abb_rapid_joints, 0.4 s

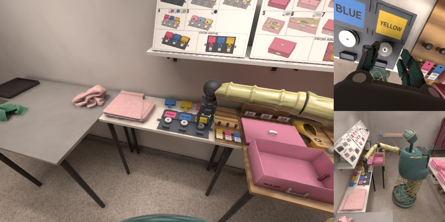R joints 95 46 80 107 90 82 -109, 732 -179 58, 3 -1 -100, -19 -98 0, 55. Torso joints 597. Base. Camera 136 5 635, 76 5 -65, 6 -100 0
MoveAbsJ [94.5,46.3,80.2,106.6,89.7,82.4,-108.7], vmax, fine, tool0;
g_MoveTo 54.9;
Set_torso [596.9];
Set_base [0.0,0.0,0.0];

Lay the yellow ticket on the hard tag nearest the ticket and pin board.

MoveAbsJ [96.5,56.0,79.0,116.8,80.4,80.3,-107.4], vmax, fine, tool0;
g_MoveTo 41.9;
Set_torso [595.0];
